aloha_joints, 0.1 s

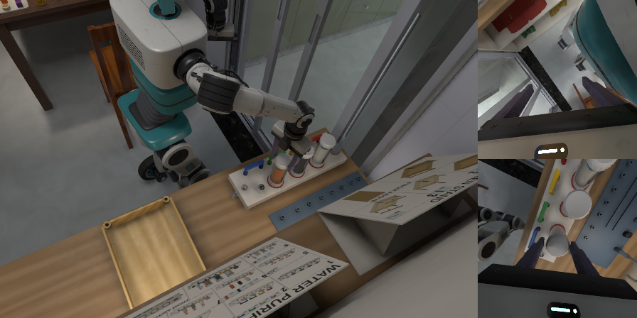R joints 30 139 -60 123 -60 56 160, 192 -532 183, 0 0 -100, 13 -99 0, 67. L joints 145 -2 -112 118 -41 53 -31, 241 -40 228, 0 0 -100, -84 54 -1, 128. Torso joints 381. Base. Camera -366 -873 1164, 37 37 -85, 80 -60 9
[2.528, -0.037, -1.950, 2.062, -0.718, 0.926, -0.533, 1.00, 0.518, 2.423, -1.047, 2.151, -1.049, 0.969, 2.786, 0.53, 0.381, 0.000, 0.000, 0.000]

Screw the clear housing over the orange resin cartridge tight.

[2.528, -0.036, -1.950, 2.064, -0.719, 0.925, -0.533, 1.00, 0.518, 2.423, -1.046, 2.152, -1.049, 0.969, 2.787, 0.37, 0.381, 0.000, 0.000, 0.000]
